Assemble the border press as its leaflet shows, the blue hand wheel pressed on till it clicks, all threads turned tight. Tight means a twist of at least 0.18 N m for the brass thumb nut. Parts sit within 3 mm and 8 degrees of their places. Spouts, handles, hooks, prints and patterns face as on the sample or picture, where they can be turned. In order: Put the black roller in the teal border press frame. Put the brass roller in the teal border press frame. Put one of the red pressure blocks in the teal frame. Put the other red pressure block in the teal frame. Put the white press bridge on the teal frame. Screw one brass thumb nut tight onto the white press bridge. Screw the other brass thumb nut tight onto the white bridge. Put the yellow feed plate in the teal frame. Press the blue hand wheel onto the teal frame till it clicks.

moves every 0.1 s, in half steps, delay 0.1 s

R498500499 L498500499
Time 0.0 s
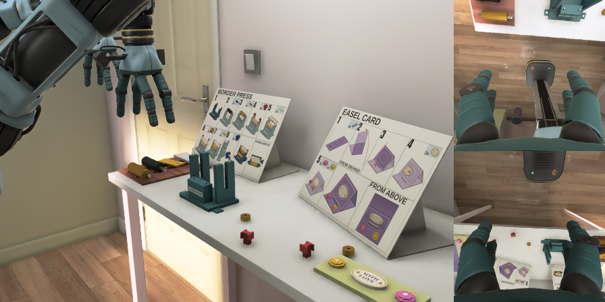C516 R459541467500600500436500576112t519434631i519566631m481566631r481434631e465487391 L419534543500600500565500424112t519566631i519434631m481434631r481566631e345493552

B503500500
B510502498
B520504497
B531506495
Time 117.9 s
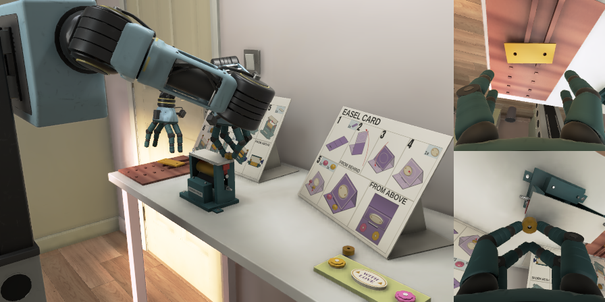C516 R503582541507599510420499560017t519484630i519517631m481505627r481495627e508535459 L444598616488598486577500436108t519562631i519437631m481437631r481563631e386505607

R502498493500536500500i499457468
Ri499457468
Ri499457468
Ri499457468
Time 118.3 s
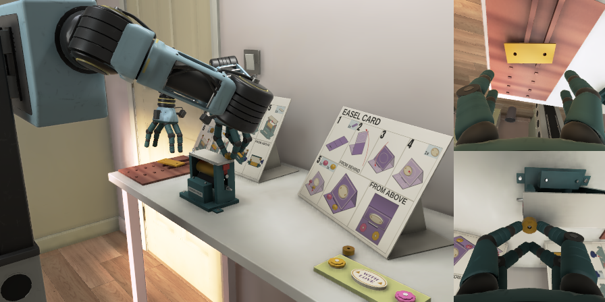C516 R503582540509599508438500578017t519484630i519517630m481505627r481495627e507536460 L444598616488598486577500436108t519562631i519437631m481437631r481563631e386505607

Ri499457468
R500498498500498500500t500523490i499465479m500476484r500524484
R498498499500488498500t500508497i499487495m500491495r500509495
R496498501500472498500t500499500i500501500m500501500r500499500
R492498502500436500500t500497500i500503500m500503500r500497500
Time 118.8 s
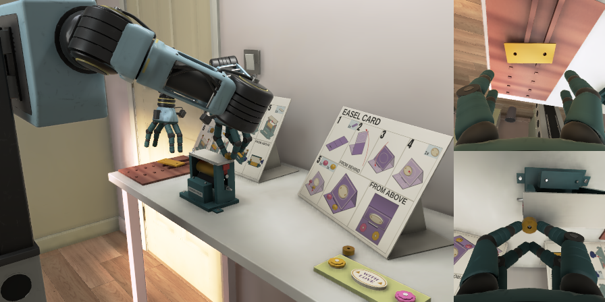C516 R503582540509599508433500574020t519482631i519519631m481506627r481494627e507536460 L444598616488598486577500436108t519562631i519437631m481437631r481563631e386505607

R487498505500398500500t500496500i500505500m500504500r500495500
R483498504500370502500t500494500i500506500m500512502r500489502
R480498503500358500500i500505500m500513503r500487503
R479498499500354500500t500498500i500501500m500512503r500489503
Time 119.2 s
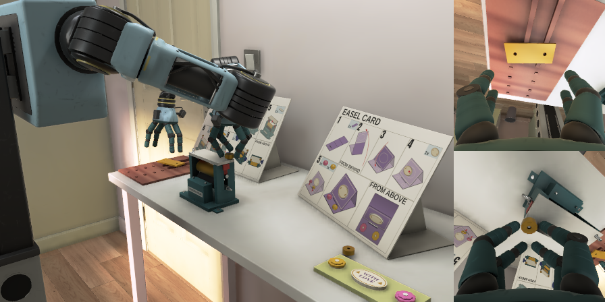C516 R501582542503599511404500529031t519477631i519524631m481513628r481487628e508534459 L444598616488598486577500436108t519562631i519437631m481437631r481563631e386505607

R478500495500352500500r500493502
R481498490500352502500m500504501r500496501
R482498486500352502500m500503501r500497501
R485498483500352502500
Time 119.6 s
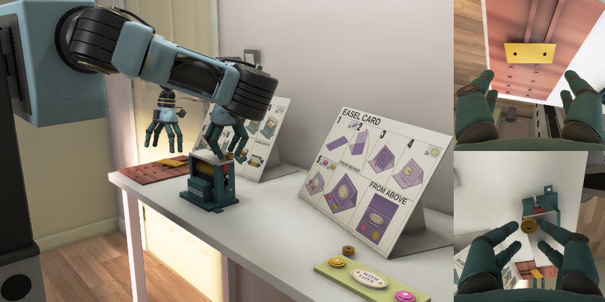C516 R497582541494599510415500447032t519476631i519524631m481522631r481478630e510531459 L444598616488598486577500436108t519562631i519437631m481437631r481563631e386505607

R487500481502352501500
R491498480502352501500
R494498477500352500500
R500498475500352500500
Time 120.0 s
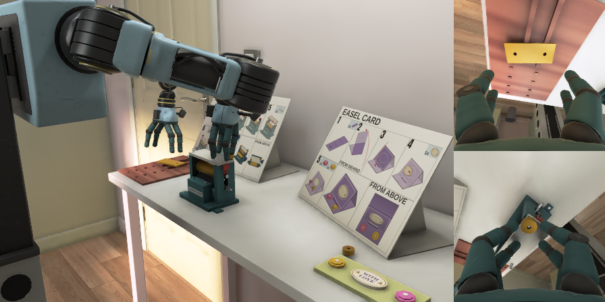C516 R495582538488599501495500400032t519476631i519524631m481524631r481477631e511527461 L444598616488598486577500436108t519562631i519437631m481437631r481563631e386505607

R504498476500352500500
R509498479500352500500
R512498481500352500500t500505500i500495500m500493500r500506500
R515498486500352502500t500511500i500488500m500489500r500511500
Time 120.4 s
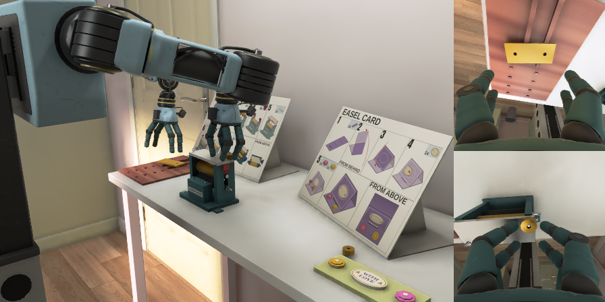C516 R496582534491599492564499423032t519476631i519524631m481523631r481477631e511525462 L444598616488598486577500436108t519562631i519437631m481437631r481563631e386505607

R517500487500354502500t500504500i500496499m500495499r500505499
R518500491500366500500t500511496i500482493m500481492r500518493
R517500494500384500500t500521489i500466481m500468481r500531481
R512498497500424500500t500529483i500458471m500462472r500538472
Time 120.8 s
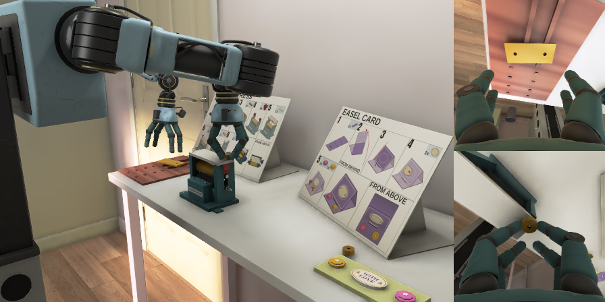C516 R500582533500599488600500502018t519483630i519518630m481505626r481494626e512521464 L444598616488598486577500436108t519562631i519437631m481437631r481563631e386505607

R505498497500460500500t499527484m500472478r500529478
R501498498t499529484i500457470m500471478r500530478
hold
hold
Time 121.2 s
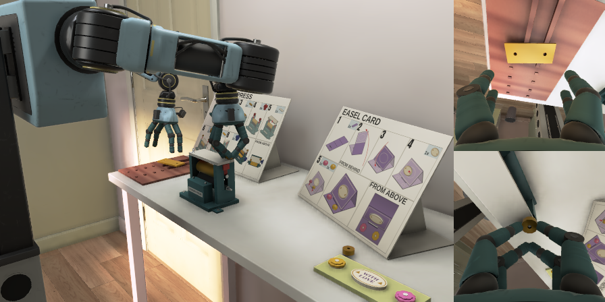C516 R501582533503599488598500519017t518484629i519517630m481504626r481495626e512520464 L444598616488598486577500436108t519562631i519437631m481437631r481563631e386505607

hold
R497498497500522500500
R493498496500544500500
R491498496500562500500
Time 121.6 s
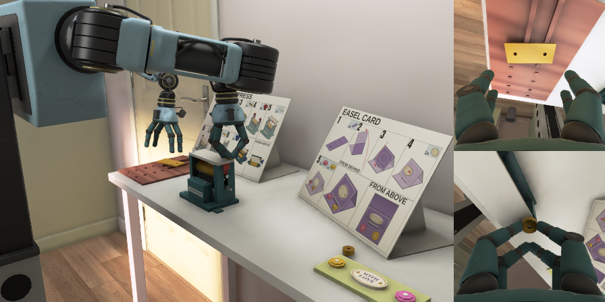C516 R500582533502599487600499510017t518484629i519517630m481505626r481495626e512520464 L444598616488598486577500436108t519562631i519437631m481437631r481563631e386505607

R491498496500566500500
R491498498502568500500
R491498498502568500500
R491498498502568500500
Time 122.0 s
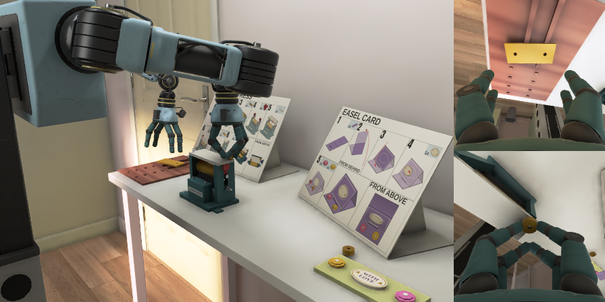C516 R499582533498599488597499476017t518484629i519517630m481505626r481495626e512522464 L444598616488598486577500436108t519562631i519437631m481437631r481563631e386505607

R492498500500568502500
R492498502500568502500
R492498502500568500500
R492498502500568500500
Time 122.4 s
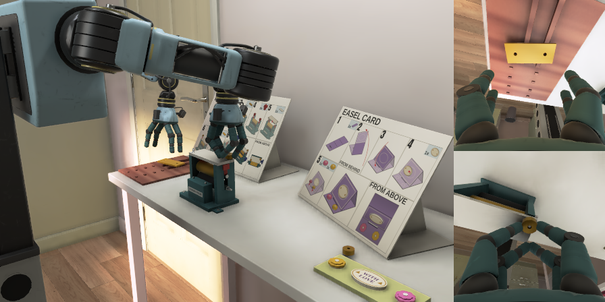C516 R497582534492599490578500437017t518484629i519517630m481505626r481495626e512523463 L444598616488598486577500436108t519562631i519437631m481437631r481563631e386505607

R492498502500566500500
R495498503500566500500
R495498503500568500500
R495498505502568500500
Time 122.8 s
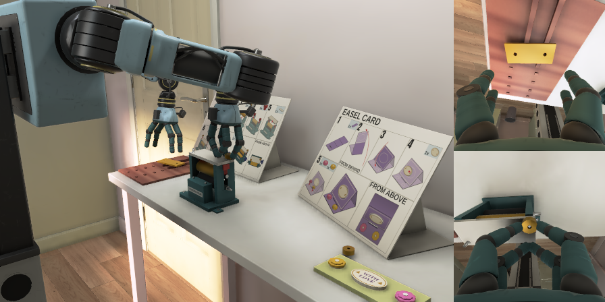C516 R496582535490599493553499415017t518484630i519517630m481505626r481495626e511525463 L444598616488598486577500436108t519562631i519437631m481437631r481563631e386505607

R495498505502568500500
R497498505502568500500
R497498505500568500500
R499496504500568500500
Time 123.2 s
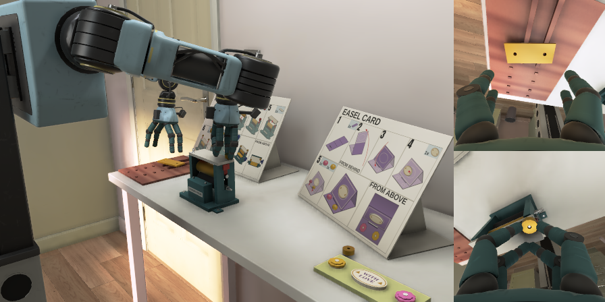C516 R495582537488599498511500401017t518484630i519517630m481505626r481495626e511526461 L444598616488598486577500436108t519562631i519437631m481437631r481563631e386505607

R499496504500566500500
R499498504500554500500
R500498502500540500500i499457469
R499498494500492500500i499457469
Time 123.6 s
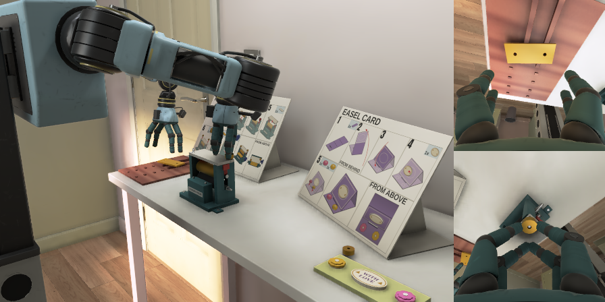C516 R495582538488599502481499402017t517484630i519517630m481505626r481495626e511527461 L444598616488598486577500436108t519562631i519437631m481437631r481563631e386505607

Ri499457469
Ri498457469
Rt502528485i498457469
Ri498457469
